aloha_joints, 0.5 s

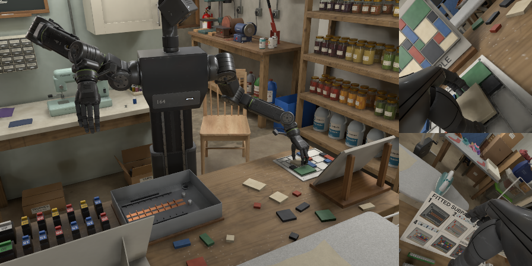R joints -13 128 23 116 100 -51 46, 490 -287 461, 0 0 -100, 100 0 0, 81, tips 13 -10 103, 18 89 104, 3 90 105, -11 90 102, -24 88 86. L joints -51 17 52 96 86 -42 -56, 143 556 32, 12 3 -99, -97 -22 -13, 52, tips 13 -6 105, 19 -71 106, 5 -71 105, -9 -35 47, -18 -35 43. Torso joints 848. Base. Camera 1478 -191 837, -90 19 -41, 22 98 -3
[-0.888, 0.294, 0.906, 1.672, 1.500, -0.735, -0.984, 0.65, 0.013, -0.006, 0.105, 0.019, -0.071, 0.106, 0.005, -0.071, 0.105, -0.009, -0.035, 0.047, -0.018, -0.035, 0.043, -0.229, 2.230, 0.401, 2.023, 1.742, -0.890, 0.805, 1.00, 0.013, -0.010, 0.103, 0.018, 0.089, 0.104, 0.003, 0.090, 0.105, -0.011, 0.090, 0.102, -0.024, 0.088, 0.086, 0.848, 0.000, 0.000, 0.000]

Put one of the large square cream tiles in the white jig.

[-0.877, 0.293, 0.900, 1.655, 1.503, -0.732, -1.001, 0.68, 0.012, -0.005, 0.105, 0.019, -0.073, 0.106, 0.005, -0.072, 0.105, -0.008, -0.035, 0.047, -0.018, -0.035, 0.042, -0.229, 2.231, 0.401, 2.024, 1.741, -0.890, 0.806, 1.00, 0.013, -0.010, 0.103, 0.018, 0.089, 0.104, 0.003, 0.090, 0.105, -0.011, 0.090, 0.102, -0.024, 0.088, 0.086, 0.848, 0.000, 0.000, 0.000]
